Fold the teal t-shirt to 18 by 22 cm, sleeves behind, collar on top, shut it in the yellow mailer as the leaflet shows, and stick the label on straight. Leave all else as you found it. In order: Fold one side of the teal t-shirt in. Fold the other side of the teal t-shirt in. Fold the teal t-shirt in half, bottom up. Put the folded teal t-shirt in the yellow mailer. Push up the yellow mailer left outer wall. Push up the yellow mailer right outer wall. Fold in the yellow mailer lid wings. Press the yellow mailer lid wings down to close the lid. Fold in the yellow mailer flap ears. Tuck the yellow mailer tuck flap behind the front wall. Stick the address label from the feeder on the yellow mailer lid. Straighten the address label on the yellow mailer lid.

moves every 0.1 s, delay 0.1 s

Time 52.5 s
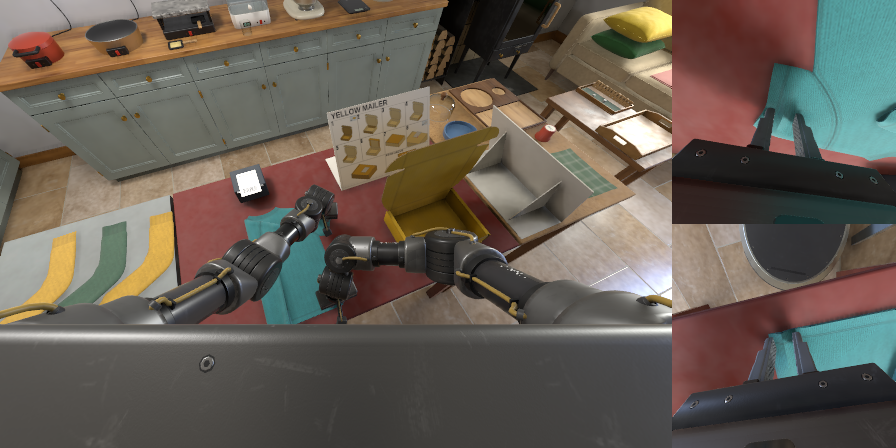C560 R500705296500600500408500462020e559620301 L486704373499597526400500495022e456622294 E500560

R498502499500500500496 L495504499500500500496
R498503499 L495504499
R498502500500500499496 L495504499500500500495
R497502499 L495504499
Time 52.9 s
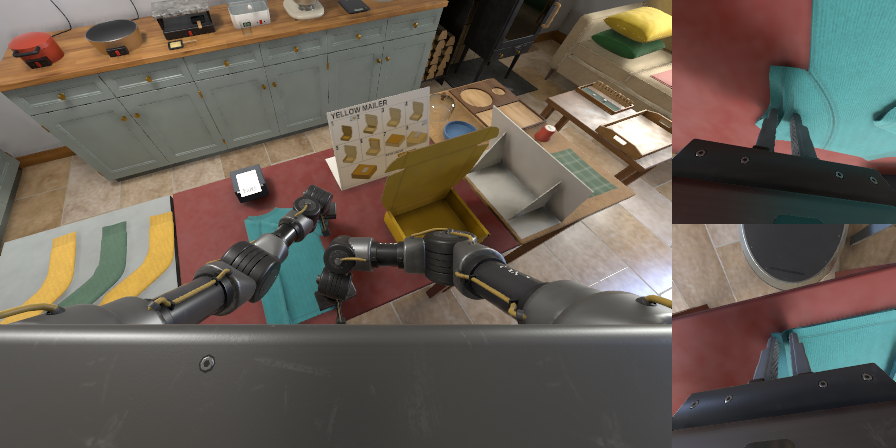C560 R499705295500600500408500461012e558620301 L485704373499597526400501496013e455623294 E500560

R498502500500500500497 L495504499499500501496
R497503499 L495504499
R498502500500500500497 L495504500500500501497
R498502499 L495504500500500500500
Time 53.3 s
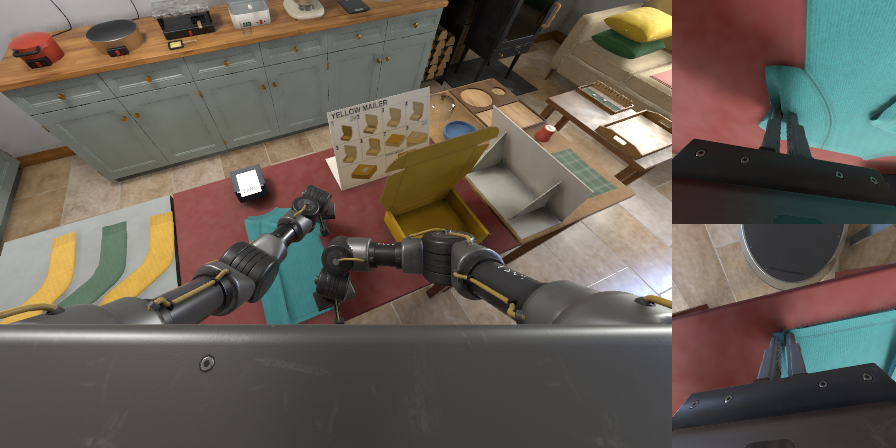C560 R498705295500600500408500461005e557620301 L484704373499597526400500496004e454623293 E500560

hold
R499502500
hold
hold
hold
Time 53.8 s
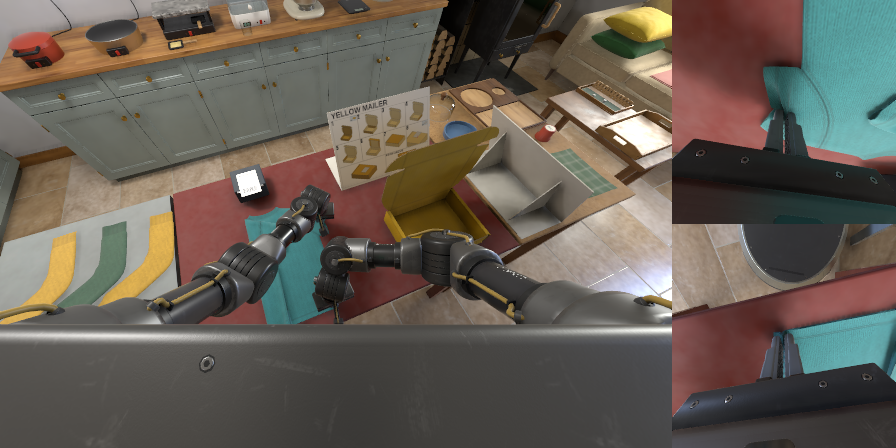C560 R498705295500600500408501461005e557620301 L484704373499597526400501496004e454624293 E500560

hold
hold
hold
hold
hold
hold
hold
hold
hold
hold
hold
hold
hold
hold
hold
hold
hold
hold
hold
hold
R499503500
hold
R499502500
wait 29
Le491498505
L498503500e486496510
Le486494512
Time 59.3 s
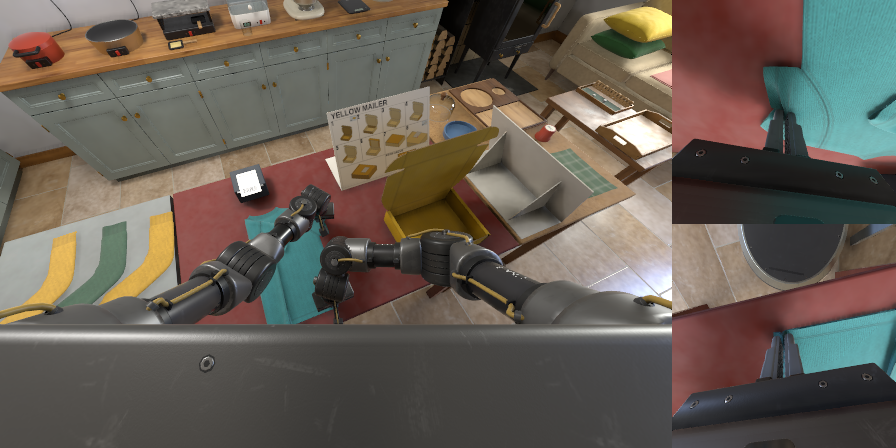C560 R498705295500600500408500461005e556620301 L483705373499597526400500496004e452623294 E500560

Le488493512
Le490491513
R500501500 L498499499500500499500
R500498500 L497494499500499498500e488501501
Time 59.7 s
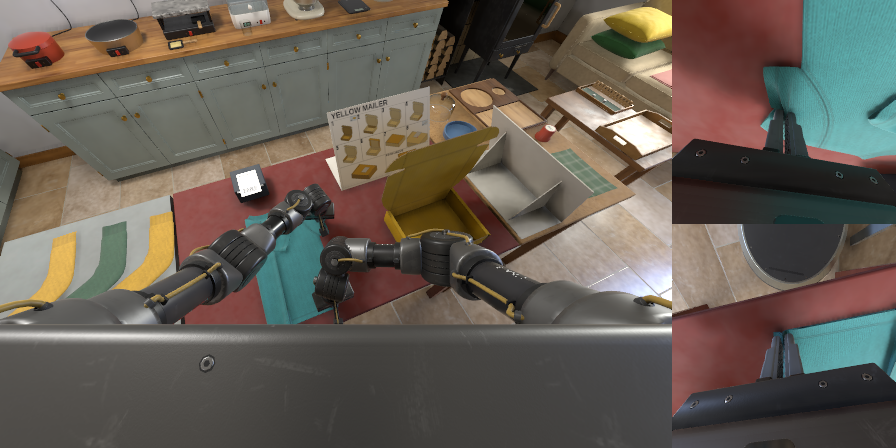C560 R498705295500600500408501461005e557620301 L483705373499597526400500496004e447621299 E500560

R499496500 L496488499500498497500
R498494500 L496483499500497496500
R497493499 L495482497500497495500
R497492499e496495505 L493482497501497495500
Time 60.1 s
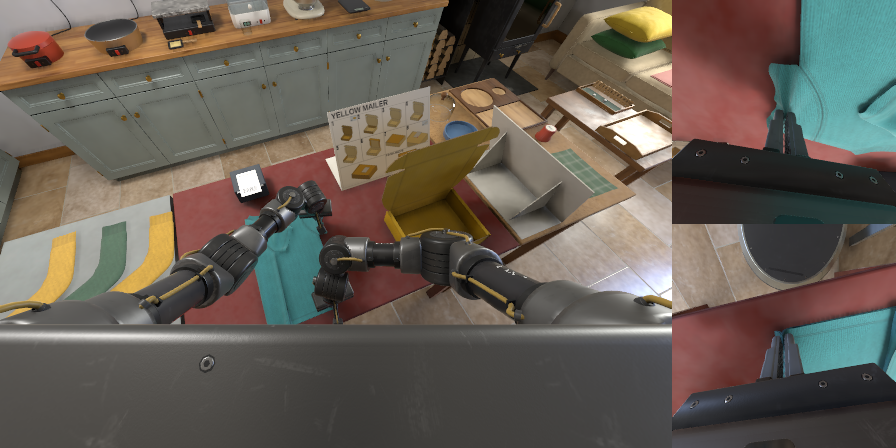C560 R497703294500600500408500461005e556620301 L482698372504596526400506492004e441624296 E500560

R497492498e495493508 L491482497501497495500
R496493498e494492508 L489482496501497495500
R495493498e493492507 L487482495501497495500
R494493498e492493506 L485483494501497495500
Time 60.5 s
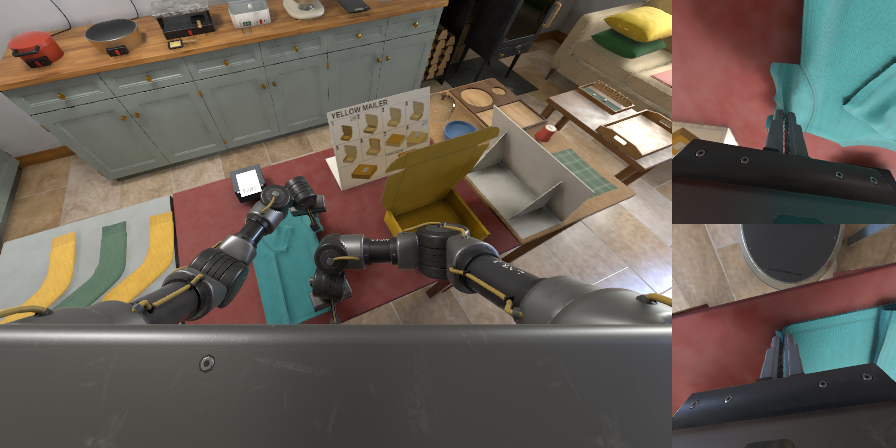C560 R496700294500600500408500461005e554617304 L478690370509595528402513488004e436628289 E500560

R493493497e491493505 L482485492500496495500
R493494497e490493505 L480486492500496494500
R492495496499500500500e490493505 L479488492501496494500
R492496496e489494504 L478490491501496494500
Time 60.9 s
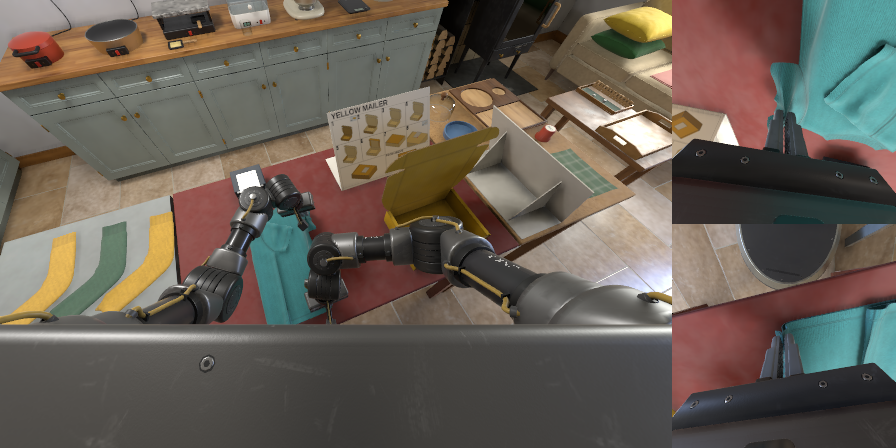C560 R493697292500600500408500461005e550614306 L470684367516594530404521483004e435632282 E500560

R491496497e489493503 L477492490501496494500
R491498496e488494503 L476495490501496494500
R491499496e489496501 L476498490501496494500
R491500496e490498499 L476500490501496494500
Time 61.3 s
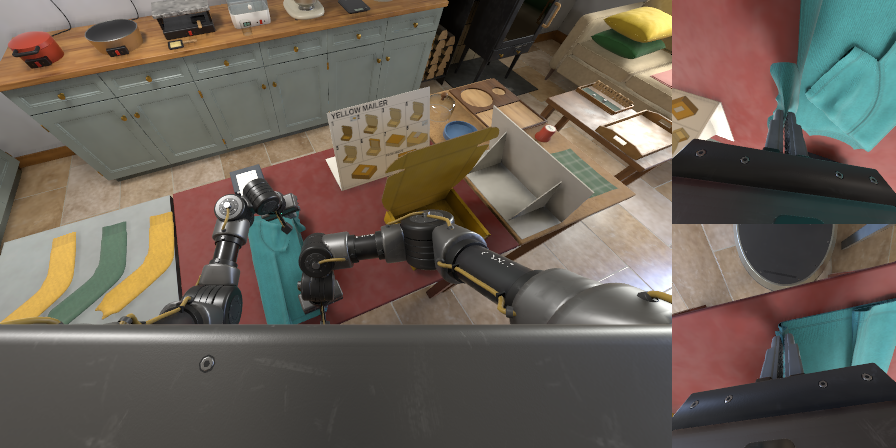C560 R489696291500600500408500461005e545611307 L460682363522592533407530478004e436636275 E500560

R491500496 L477503490501496494500
R492502496 L477506490501496494500e493504490
R493502497 L479507491501496495500e489503492
R493503497 L480508493501496495500
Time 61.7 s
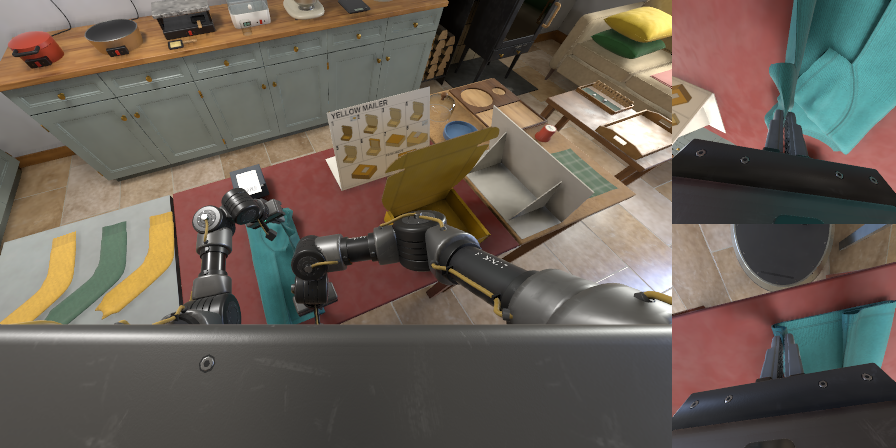C560 R485697290500600499408500461005e542611306 L450684359528589535411538473004e433638270 E500560

R493504497 L483511493501496494500
R495505497 L485513494501497494500
R496505498 L487513495501497495500
R496505498 L489514495500496495500
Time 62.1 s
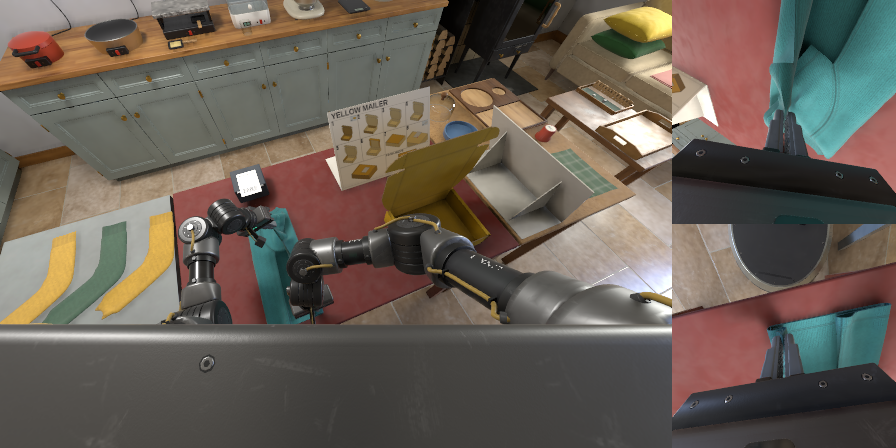C560 R483698289500600499408500461005e540612304 L444688357533587538416545470004e430638267 E500560

R496504498 L491514496500496495500
R498505499 L493514497501497495500
R499505500e501506495 L494514497501497496500
R499505500e502506495 L496514498501497496500
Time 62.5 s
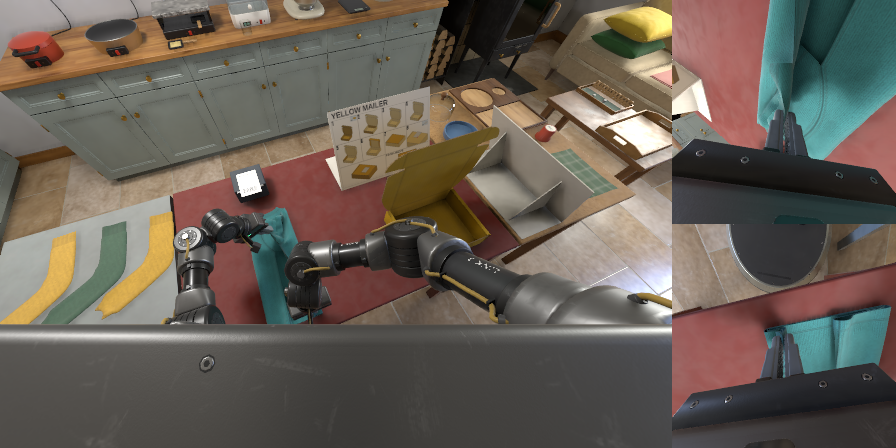C560 R482700288500600499408500461005e538613303 L441694355537584540421551467004e428639264 E500560

R500504499e501503497 L498513499501497496500
R500504500 L499511500501498497500
L500508499501498498500
hold
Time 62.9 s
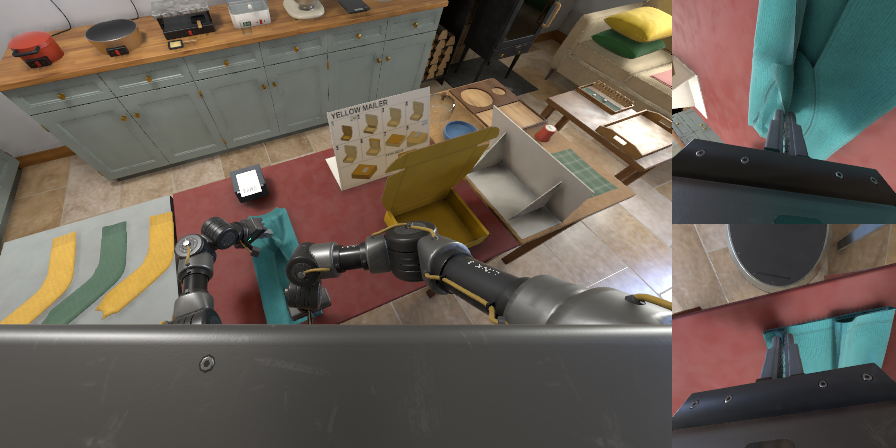C560 R482702288500600499408500461005e538614302 L440699355540581542425555464004e426639263 E500560

hold
hold
L500500500
hold
R501501500 L500501501
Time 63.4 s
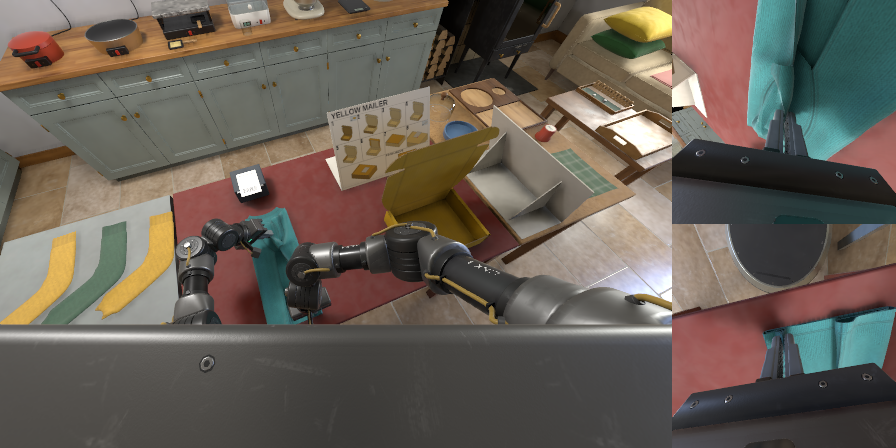C560 R482702288500600499408500461005e538614302 L440699355540581543425556464004e427640262 E500560

hold
hold
hold
L501498500499501500500
R500498500500501500500 L502493500499502501500
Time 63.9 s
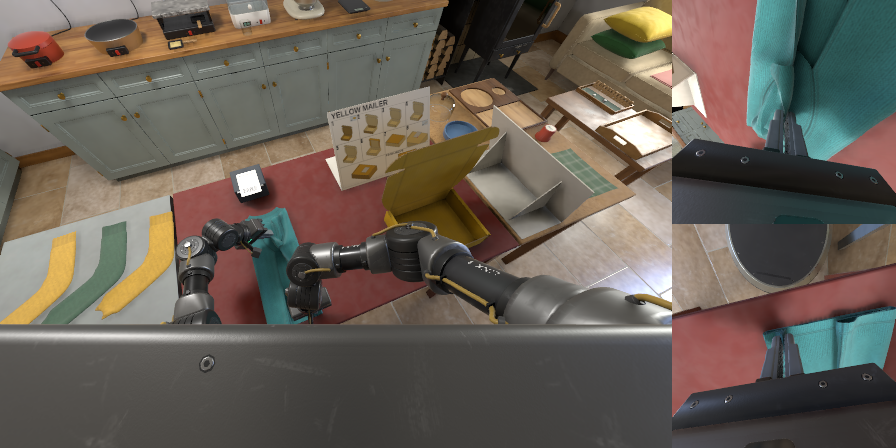C560 R482702288500600499408500461005e539614302 L440700355540581543425556464004e427640262 E500560

R501496500 L502488501499502503500
R502495501 L505485501498503504500
R503494501 L507483502498504505500
R503494501 L509483503497504505500
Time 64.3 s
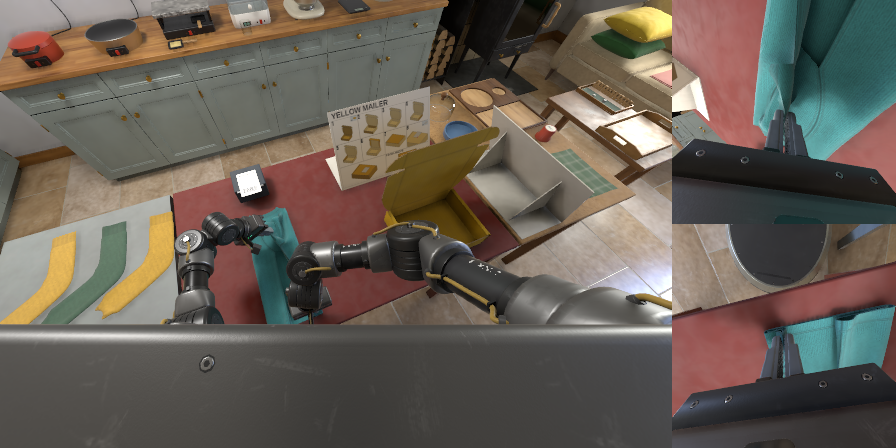C560 R483700289500600500407500462005e539614302 L442694356537584539421551466004e428639265 E500560

R504495501 L510484504497504506500
R504495501 L513484506498504506500
R505495502 L516485506498505507500
R508494502 L521483508497505508500
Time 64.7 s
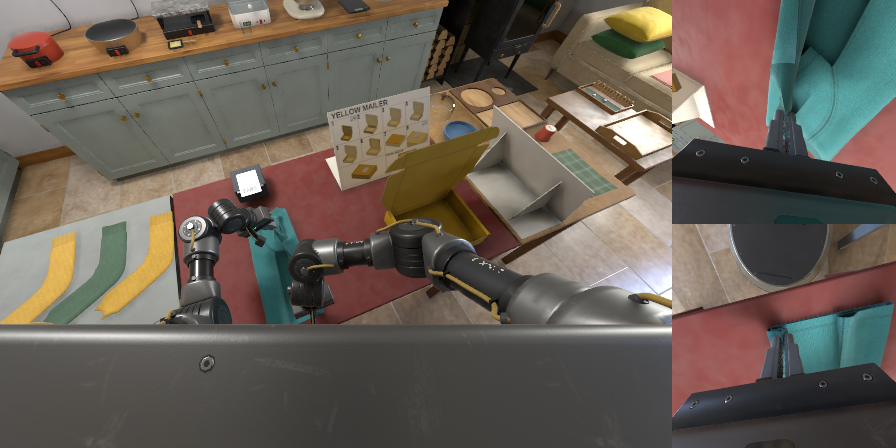C560 R484698289500600500407500462005e541613303 L447687358532588534415542470004e431638270 E500560

R510494503 L525484510497505508500
R510495505e510496507 L529487511497506508500
R510497505e509493509 L529492511497506509495
R510500504e508493509 L528497511498506509500
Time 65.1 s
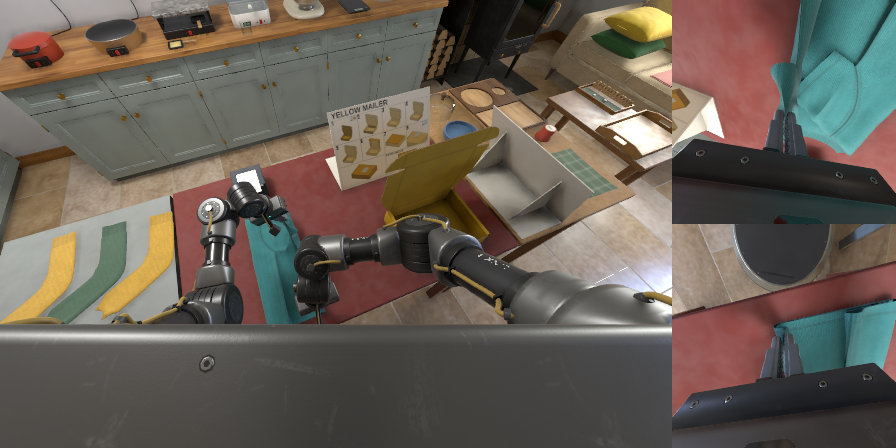C560 R488696291500600500407500462005e545612306 L458682362523593528408530475003e436635278 E500560

R510502503e508494508 L527501511500505508500
R510503503 L526506510500505508500
R510503504 L526508511500506508500
R509504504 L524510509500506507500
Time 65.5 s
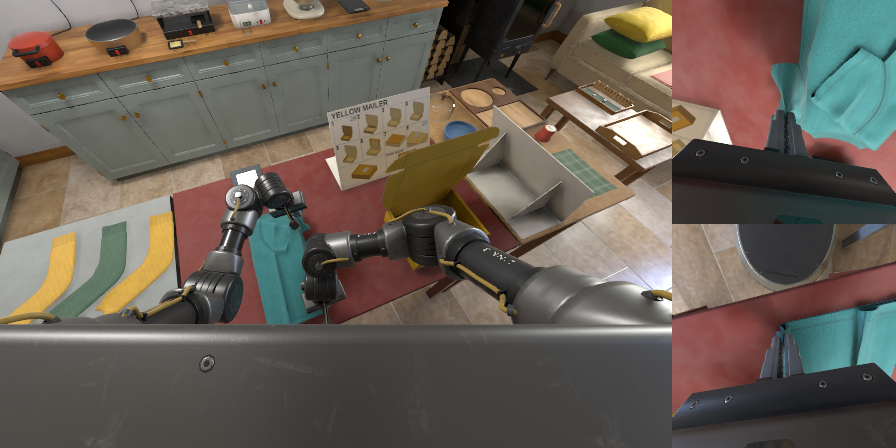C560 R492697292500600499407500462005e547610308 L468683366515595526404520481003e435632283 E500560

R508505503 L521512508500505507500
R507506502 L518514507500504507500
R505505502 L515514506501504506500
R504505502 L513515505501503506500
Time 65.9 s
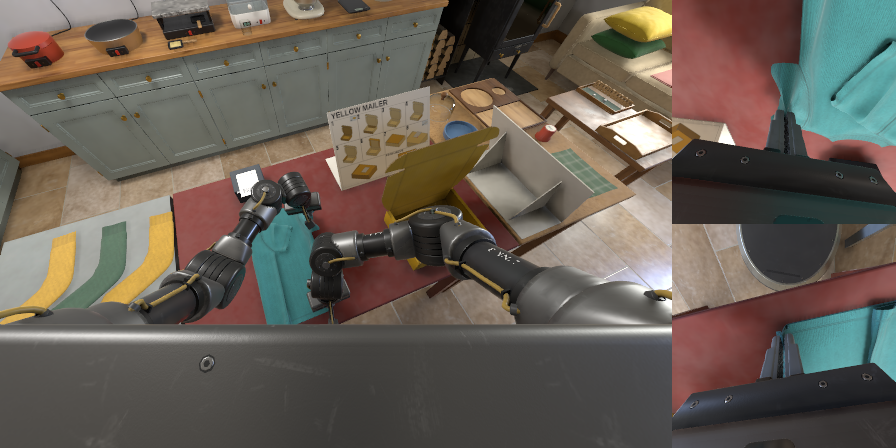C560 R495699293500600499407500462005e551611308 L476689369507597525401510488003e436627290 E500560

R504506502 L512517504500503506500
R504506501 L510517504500503505500
R503506501 L508516503500503505500
R502504500501500500500 L505510501
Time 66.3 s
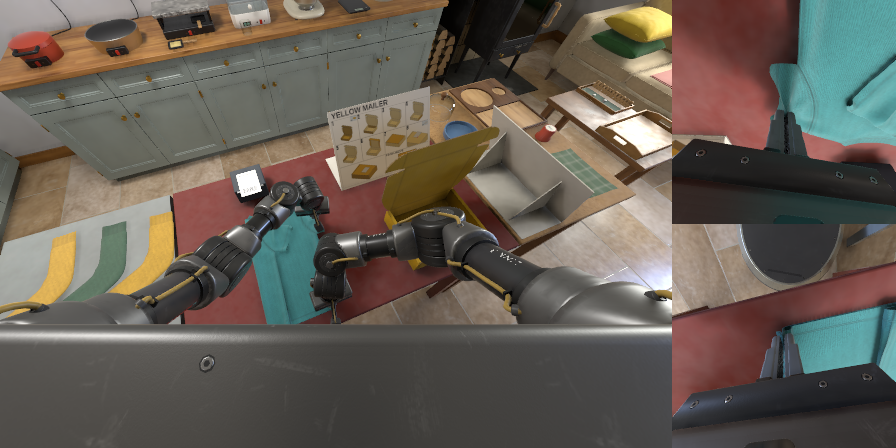C560 R497702294500600499407500462005e552612308 L481697371499597525400501492003e440623297 E500560

R501501500
hold
hold
hold
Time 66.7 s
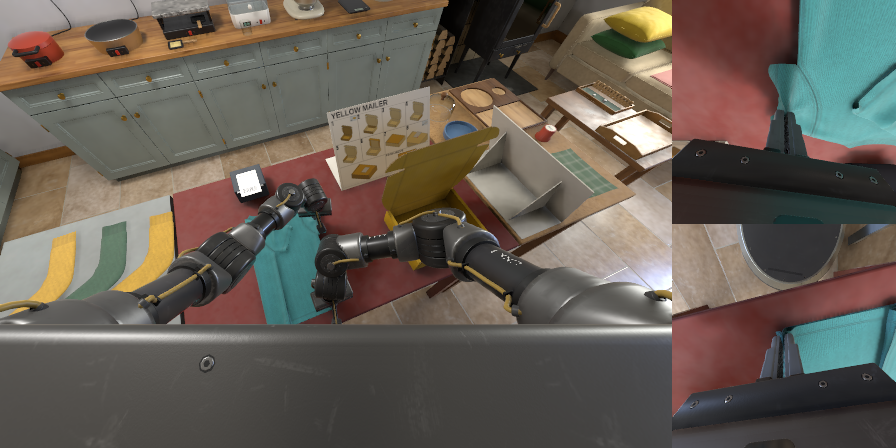C560 R497702294500600500407500462005e553612308 L481698372499597525400501493003e441622298 E500560

hold
hold
hold
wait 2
R498499499 L496496499500499499500
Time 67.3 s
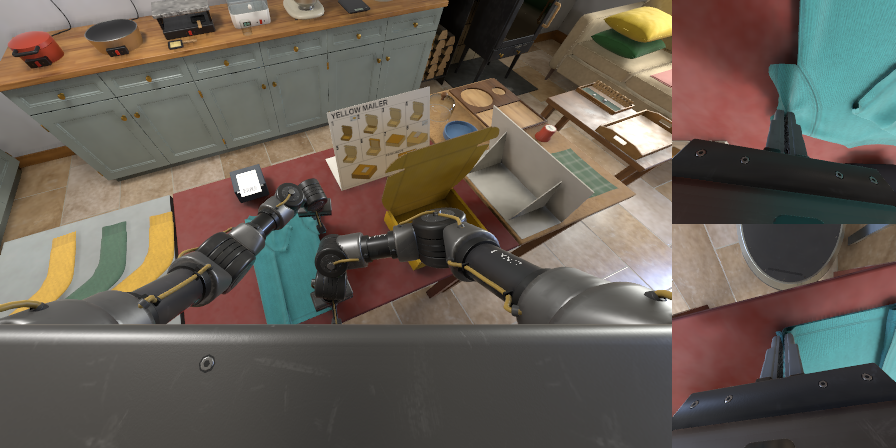C560 R497702294500600500407500462005e553612308 L481698371499597525400501493003e441622298 E500560

R497497499 L491492497500498497500
R495496498 L487491495501497495500
R494496498 L486491494501497494500
R494496497499499501500 L485491494500497494500
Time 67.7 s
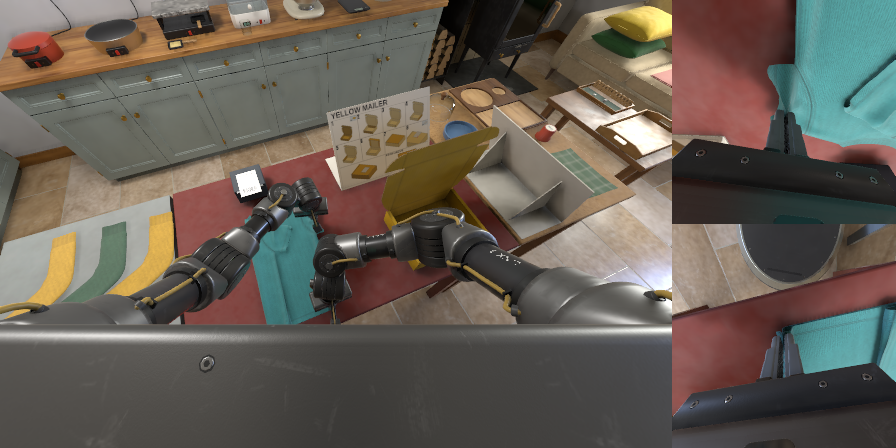C560 R495701294500600500407500462005e551612308 L478695370503597526401506490003e436626292 E500560

R494496497 L485491494500497494500
R495496498 L485491494500496494500
R494496498 L484493493500496494500
R493497497 L482493493500496493500e491508486
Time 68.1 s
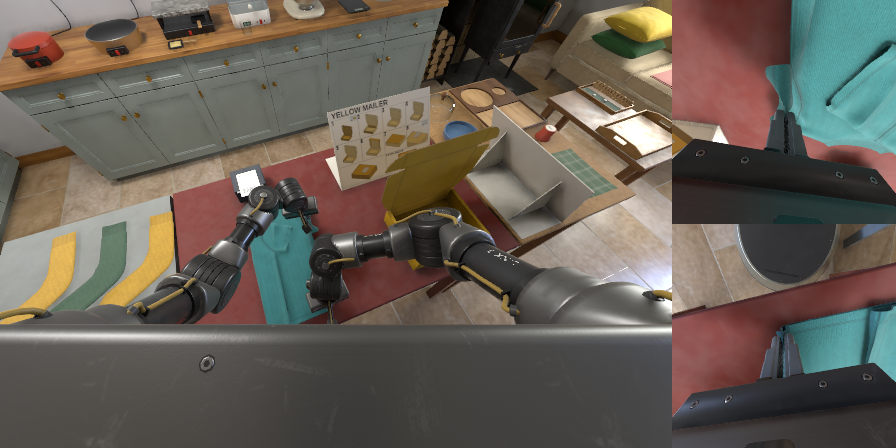C560 R493700293499600499408499462005e549612308 L471691367510596526402514485003e432630286 E500560

R493497497 L481493492500496492500
R493497497 L481494492500495491500
R493498497 L481497492500495491500
R493500496 L481500493501495492500
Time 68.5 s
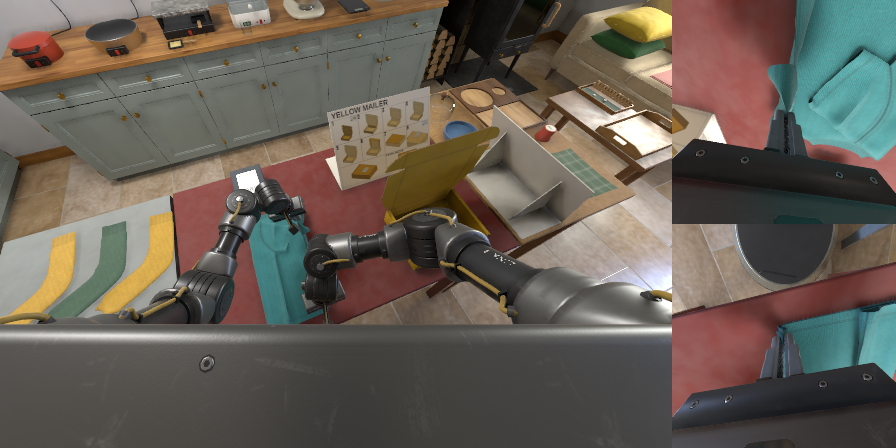C560 R491698292499600499408499461005e548611307 L465688365518594527405524479003e430633281 E500560

R493501497 L481504492502495493500
R493502497 L481507492502494492500
R493502497 L482509493502494492500
R494503497 L483510493502494492500
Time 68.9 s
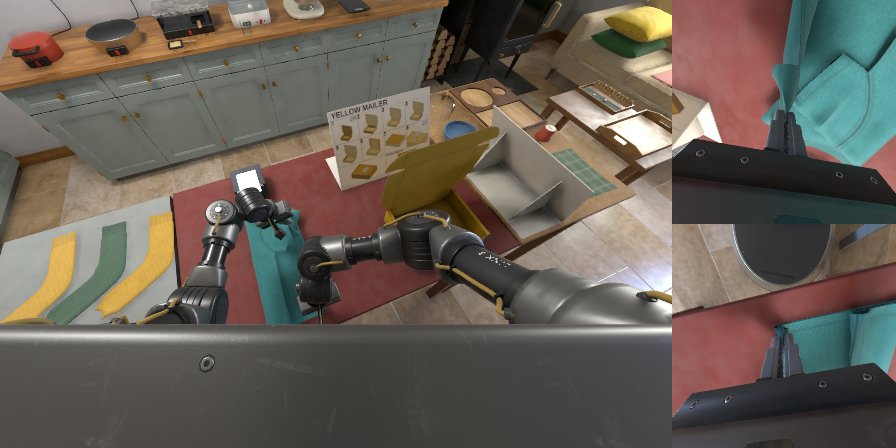C560 R487699290499600499408499461005e544612306 L456690361528591532411537472003e426636273 E500560

R495503498 L484510493503495493500
R495503498 L485509494503495493500
R495503498 L486509494503495493500
R496504498 L486510495503496493500
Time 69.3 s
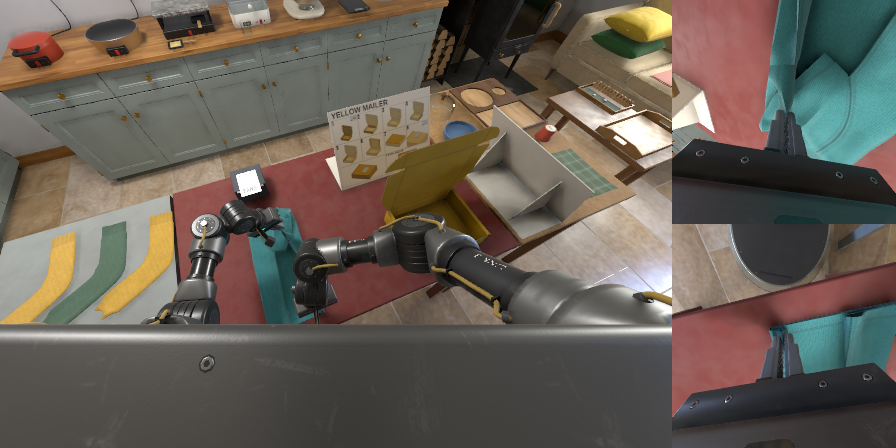C560 R485700289499600499408499462005e541612305 L449694358534586537418547468003e423638267 E500560

R497504498 L487510495502496494500
R497503498 L489509496502496494500
R497502499 L492509496502497495500
L495506497502498497500
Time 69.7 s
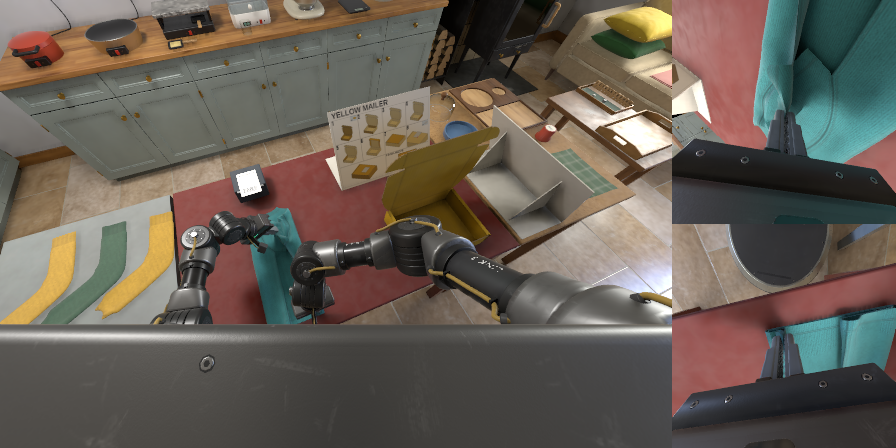C560 R484701289499600499408499462005e541613304 L445697357539582541423554465003e421639264 E500560

hold
R500500500
L500499500
hold
R500500500500500500504 L500500500498500503510
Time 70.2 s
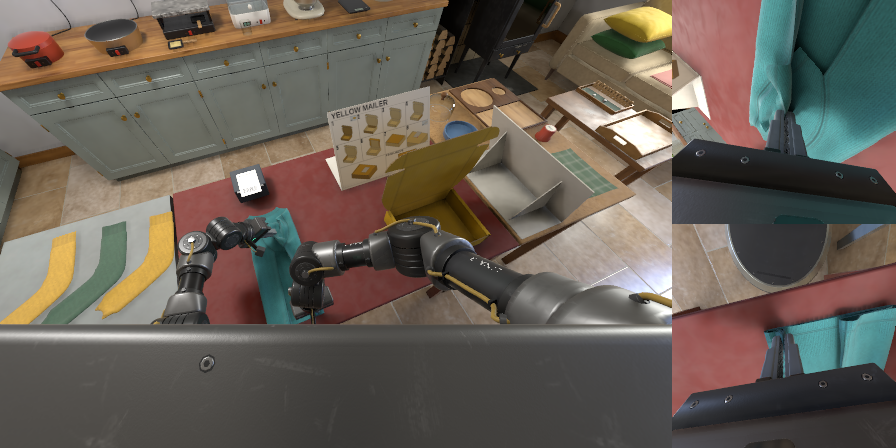C560 R483702289499600499408499462005e540613303 L443699356541580543425557465003e420639262 E500560

L500500500496499507506
R501500500501500500508 L501499500494499511515
Re498497502 L502498500494499512500
R502499500500500499507 L502498500494500512519
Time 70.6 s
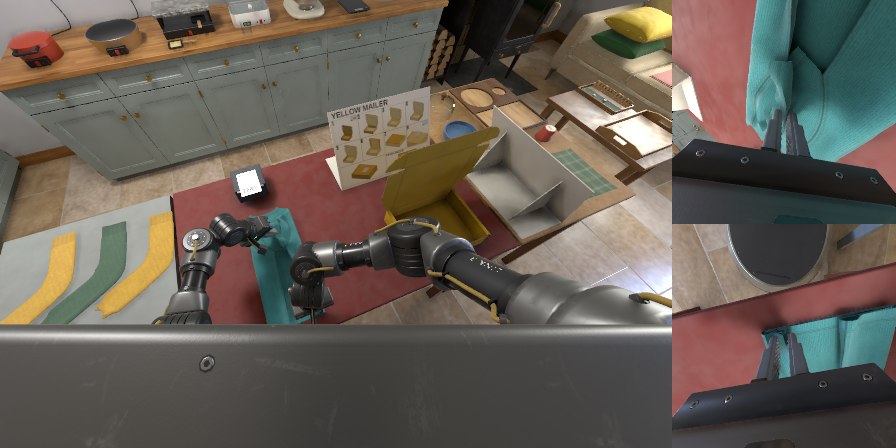C560 R483702289499600500408499462013e540613304 L443699356531587538420546461016e422639264 E500560

L501498500493500512500
R500499500500500500507 L500498500493499513509
L500498500493499513500
R501500500500500500506 L501498500494499513509
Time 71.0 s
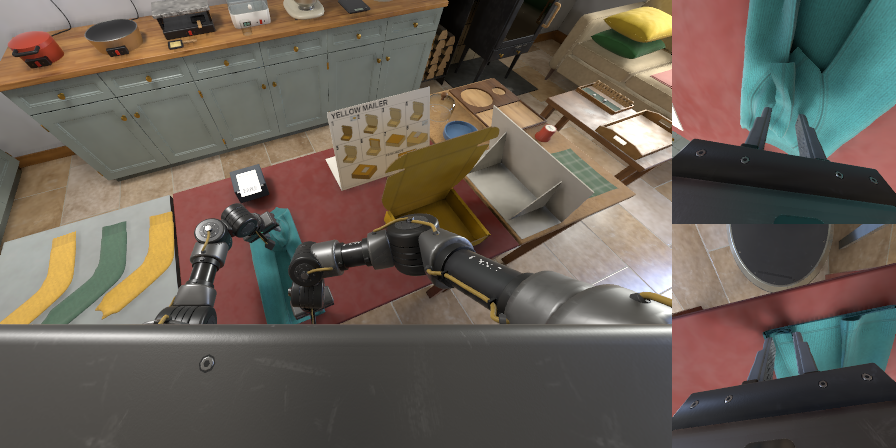C560 R484702289500600500408500462027e539612304 L444698356517593531415530457037e423638267 E500560

R502500500 L501498500494499512500
R501499500500500500507 L501497500494499512509
R501499501 L500497500493500512500
R500500501 L500499500494500510500
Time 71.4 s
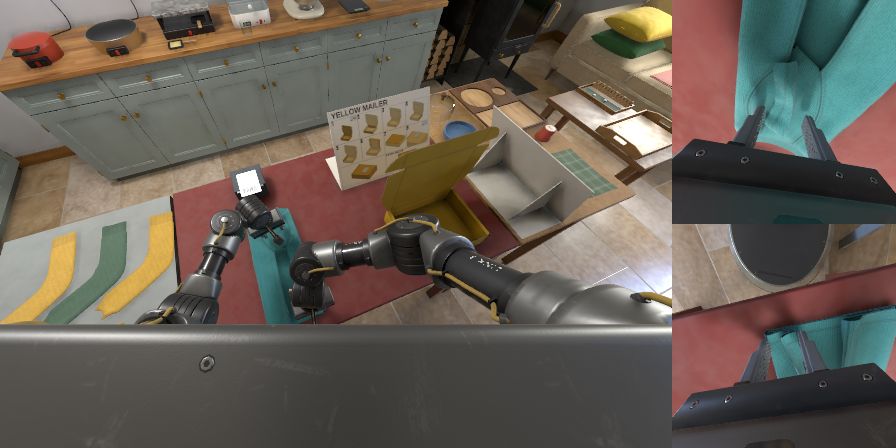C560 R484701289500600500408500462040e540612304 L444697356499597523412510454055e423636272 E500560

R500501500499500502500 L499503500
R499501499499500504500 L499505499
R499502499498500505500 L499505499
R497501498498500504500 L496504498
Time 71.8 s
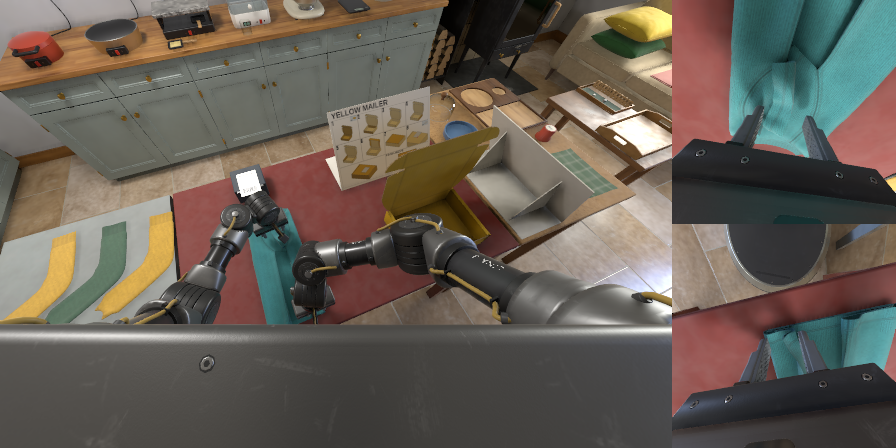C560 R484702289497600499408497462040e542613305 L443698356490598518411500454055e423634276 E500560

R494500497499500503500 L490502496
R491500496499500503500 L485501494
R489500496499500503500 L483500493
R489499496499500503500 L483500493
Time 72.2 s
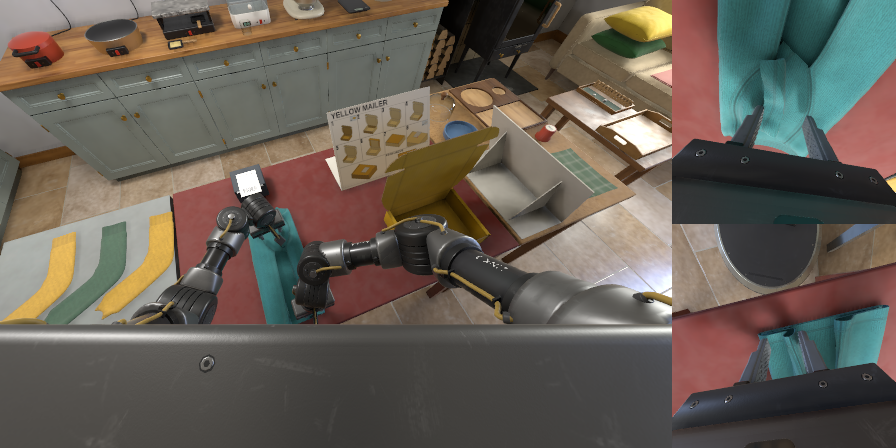C560 R482702288492600497408492462040e544613304 L440699354491598518411500454055e421635274 E500560

R489499496499500503500 L484500493
R489499496499500503500 L484500494
R489499496499500502500 L484500494
R489499496499500502500 L483500494
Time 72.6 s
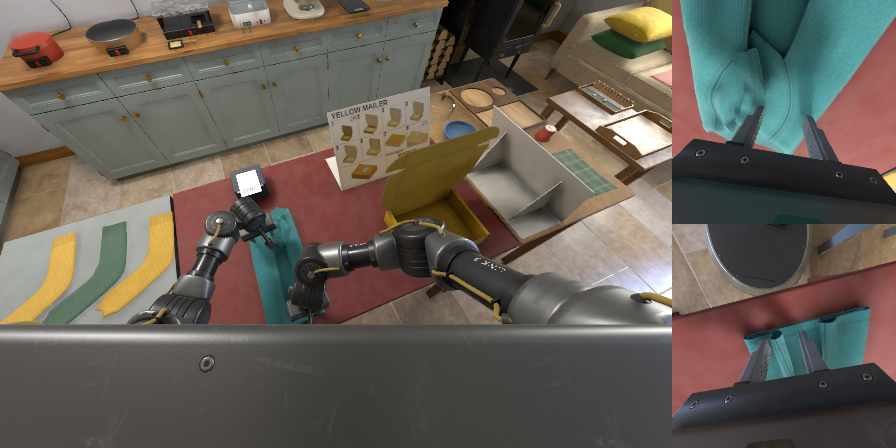C560 R477702286488599495409487462040e542614303 L432699352491598518411500454055e418636269 E500560

R489499496499500503500 L483500493
R490499496499500503500 L484500493
R490499496499500503500 L484500493
R490499496499500503500 L484500494e491500495
